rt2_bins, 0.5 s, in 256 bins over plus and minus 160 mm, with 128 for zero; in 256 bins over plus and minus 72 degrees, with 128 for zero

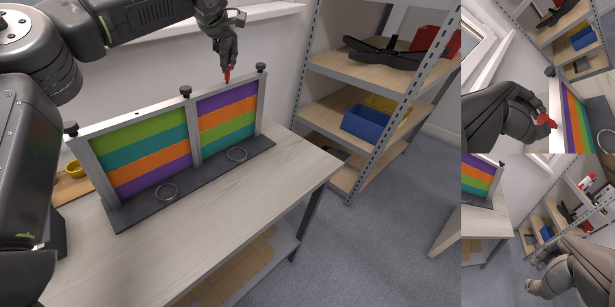R 443 -258 323, 0 0 -100, 99 15 0, 21, tips 13 22 104, 20 56 105, 6 57 106, -8 34 55, -18 33 50. L 677 232 284, 2 3 -100, -100 4 -2, 16, tips 13 -25 104, 20 -53 105, 5 -52 105, -8 -36 47, -19 -35 43. Base. Head 20 41. Camera 133 28 498, 70 25 -66, 34 -94 0

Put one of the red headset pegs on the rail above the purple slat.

0 128 128 128 128 128 128 185 128 128 128 128 128 128 128 128 128 128 128 128 128 128 128 128 128 125 128 128 128 252 128 128 128 128 128 128 128 128 128 128 128 128 128 128 128 128 128 128 128 128
